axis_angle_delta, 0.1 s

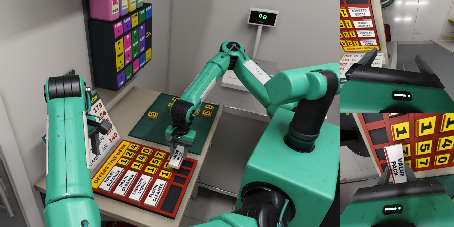R 446 -57 966, 0 0 -100, 98 21 0, 43. L 520 360 1211, 0 0 -100, 0 100 0, 110. Camera 65 701 1730, 41 -72 -56, -85 -52 5

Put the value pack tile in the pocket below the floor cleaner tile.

right position: -2.3 5.0 -0.2; rotation: 0.97 0.22 0.13 0.3; gripper: 3.3
left position: 0.0 0.1 0.0; rotation: -0.97 0.02 -0.22 0.1
